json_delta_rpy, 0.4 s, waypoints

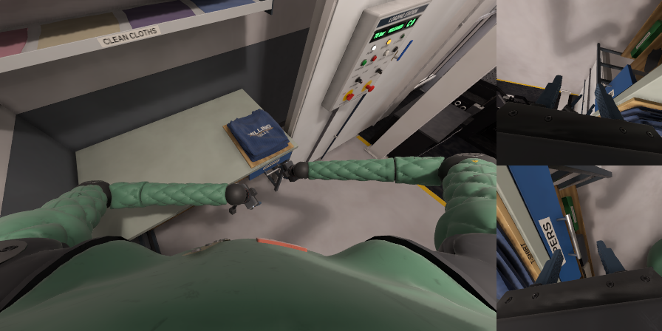R 627 -213 780, 44 27 -86, -73 -45 -51, 60. L 430 -37 864, 25 -41 -87, 85 53 0, 58. Base. Head 0 58. Camera 132 -2 1665, 52 0 -85, 0 -100 0

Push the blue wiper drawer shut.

{"right": {"position": {"x": -30.0, "y": -30.0, "z": 40.0}, "rotation": {"roll": -1.7, "pitch": 3.2, "yaw": -0.1}, "grip": 0.70}, "left": {"position": {"x": -15.0, "y": -10.0, "z": 10.0}, "rotation": {"roll": -0.7, "pitch": -0.8, "yaw": 0.0}, "grip": 0.66}, "base": {"forward": 0.1, "left": 0.1, "turn_left": 0.1}, "head": {"pan": -0.1, "tilt": -0.1}}
